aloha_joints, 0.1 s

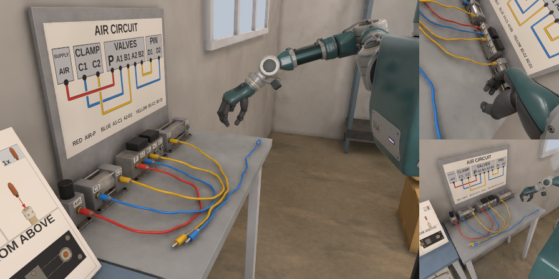R joints 65 107 -81 111 104 -32 -32, 412 -457 96, 14 -10 -98, 90 43 8, 22, tips 15 28 124, 24 66 125, 7 66 125, -10 40 66, -22 39 60. Torso joints 720. Base. Camera 356 611 454, 12 -92 -37, -99 -12 0
[1.130, 1.862, -1.419, 1.938, 1.824, -0.550, -0.566, 0.23, 0.015, 0.028, 0.124, 0.024, 0.066, 0.125, 0.007, 0.066, 0.125, -0.010, 0.040, 0.066, -0.022, 0.039, 0.060, 0.720, 0.000, 0.000, 0.000]

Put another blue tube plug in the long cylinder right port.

[1.060, 1.919, -1.399, 1.992, 1.665, -0.501, -0.280, 0.23, 0.014, 0.029, 0.124, 0.024, 0.066, 0.125, 0.007, 0.065, 0.126, -0.010, 0.040, 0.066, -0.021, 0.039, 0.060, 0.720, 0.000, 0.000, 0.000]
